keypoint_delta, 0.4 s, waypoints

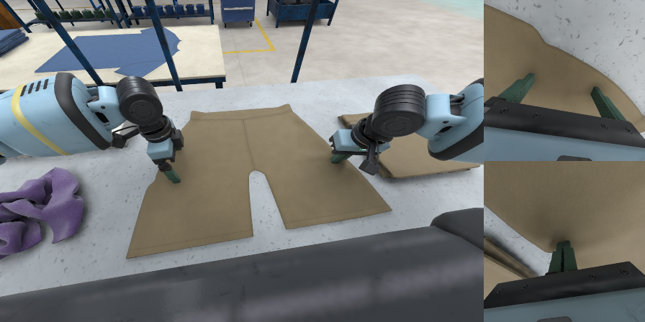R 286 395 284, 0 98 19, -100 -1 4, 2. L -195 397 274, 1 100 0, -19 0 98, 110. Base. Head -8 55. Camera 411, 0 82 57, 100 0 0

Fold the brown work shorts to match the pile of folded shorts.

R501473502511499497492500498 L498473499499502498499500498 B500500500
